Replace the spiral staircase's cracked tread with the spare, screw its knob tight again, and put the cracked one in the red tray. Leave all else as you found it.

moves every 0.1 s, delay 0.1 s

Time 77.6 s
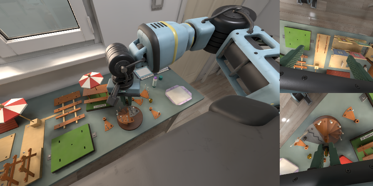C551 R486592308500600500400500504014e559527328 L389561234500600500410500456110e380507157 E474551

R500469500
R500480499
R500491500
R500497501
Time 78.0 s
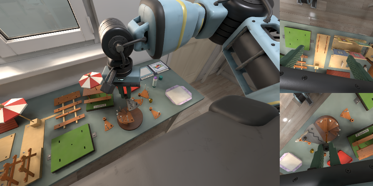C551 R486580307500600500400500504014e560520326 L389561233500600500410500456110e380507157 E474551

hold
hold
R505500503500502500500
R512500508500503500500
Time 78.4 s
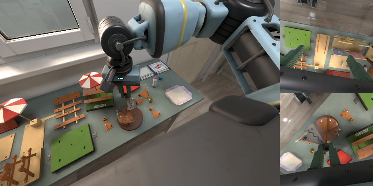C551 R486579308500600500400500504014e560520326 L389561233500600500410500456110e380507157 E474551

R524500516500506500500
R534501522500509500500
R541502527500511500500e545504495
R544504530500511500500e547505492
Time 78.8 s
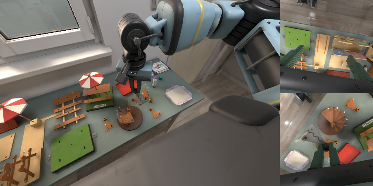C551 R497580315500600500401500515014e571521326 L389561233500600500410501456110e380507157 E474551

R545508531500511500500
R545514530500511500500
R541522528500511499500
R538529526500510499500
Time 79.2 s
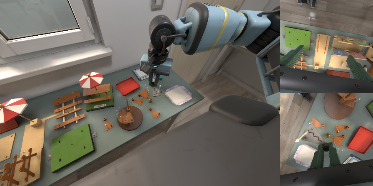C551 R517584329499600500405499531014e591526322 L389562234500600500410501456110e380508157 E474551

R531535521500508500500
R525539517501506500500e519514492
R519544513501505500500
R513546510500504500500
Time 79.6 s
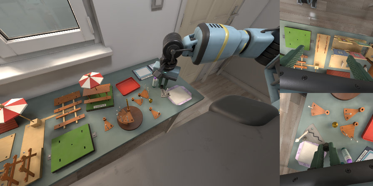C551 R529600337500600500409500542014e602533318 L389561234500600500410501456110e380508157 E474551

R508548506500502500500
R504548503
R501541501
R500532500e495509503
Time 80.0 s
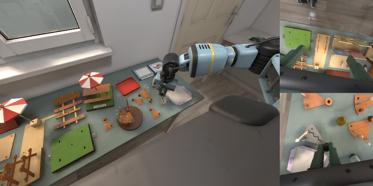C551 R533621339500600500410500544014e603542318 L389561234500600500410500456110e380507157 E474551

R500520500
R500511500
R500505500
R500502500500501500520
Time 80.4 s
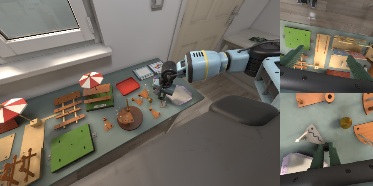C551 R533629339500600500410500544014e601544319 L389561234500600500410500456110e380507157 E474551

hold
hold
hold
hold
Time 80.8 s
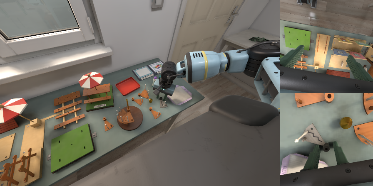C551 R533629339500600500411500545034e601545319 L389561234500600500410500456110e380507157 E474551

hold
R500493500
R500485500
R500473500
R499463499500499500500
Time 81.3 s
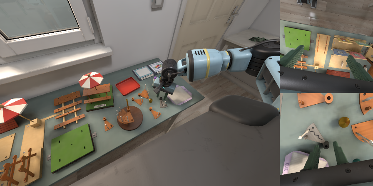C551 R533625339500600500411500545034e602544319 L389561233500600500410500456110e380507157 E474551

R494455497
R488454495500498500500e497481501
R479457491500497500500e487481506
R472462488500496499500e481481509
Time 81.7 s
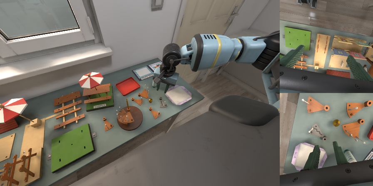C551 R529606338499600501410499543034e603538318 L389561234500600500410500456110e380508157 E474551

R466469484499494499500
R459474483499494500500
R455481481500493500500
R452484479500493500500e455488513
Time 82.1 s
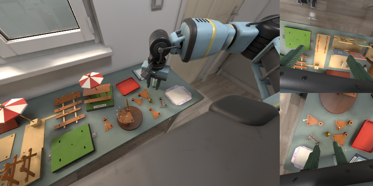C551 R513593331500600500406500535034e591531323 L389562234500600500410500456110e380507157 E474551

R451489479500492500500e452489510
R450492479500492500500e450491507
R449495478500492501500e449495505
R450498478500493501500e449497501
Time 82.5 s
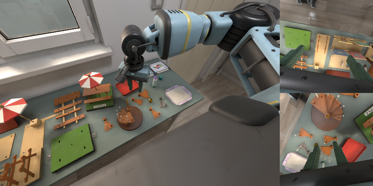C551 R492588322500600500403500524034e571525327 L389561233500600500410500456110e380507157 E474551

R449501478500492500500e447498498
R450504479500492500500
R451510479500493501500
R453517480500493501500
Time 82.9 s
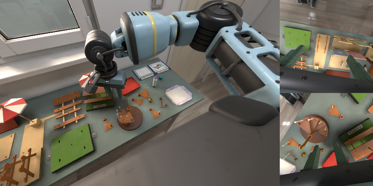C551 R470588312500600500401500512034e548525326 L389561233500600500410500456110e380507157 E474551

R460526483500494500500
R467533486500495500500
R477538491500496501500
R486538495
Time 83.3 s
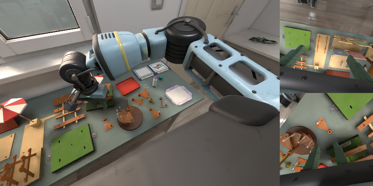C551 R454601305501600500400501504034e529532322 L389561233500600500410500456110e380507157 E474551

R494530498e492514497
R498519499
R500509500
hold
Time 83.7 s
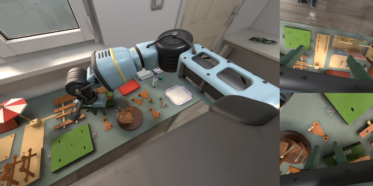C551 R451612304500600500400500503034e524539320 L389561234500600500410500456110e380507157 E474551

hold
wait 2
R500504501
R500510501500501500493
R500519500
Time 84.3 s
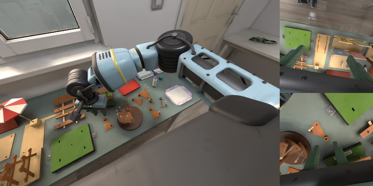C551 R451613304500600500400500503034e524540320 L389561234500600500410500456110e380507157 E474551

R500526500500502500500
R501528500
R500525500
R500518500
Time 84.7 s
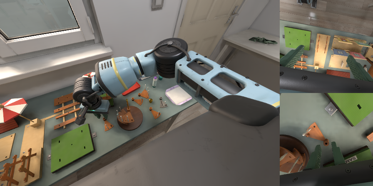C551 R451623304500600500400500505027e523546319 L389561233500600500410500456110e380507157 E474551

R500511500
R500505501
R500502500
hold
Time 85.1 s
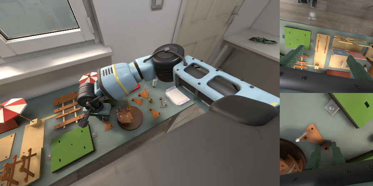C551 R451629304500600500400500505027e523549319 L389561234500600500410500456110e380507157 E474551

R500500500500500500482
hold
hold
hold
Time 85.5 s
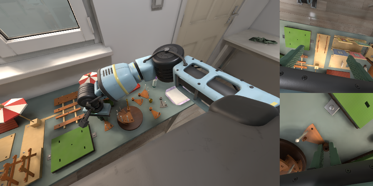C551 R451629304500600500400500505014e523549319 L389561234500600500410500456110e380507157 E474551

hold
R500500500500500500494
hold
R500500500500500500504
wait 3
R500494500
R500485500
R501472500
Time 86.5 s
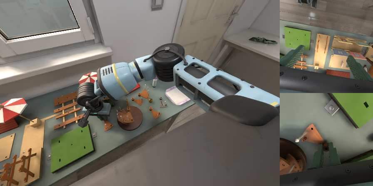C551 R451627304500600500400500505014e523548319 L389561233500600500410500456110e380507157 E474551

R501461500
R503454500
R505451500e509469503
R509451500
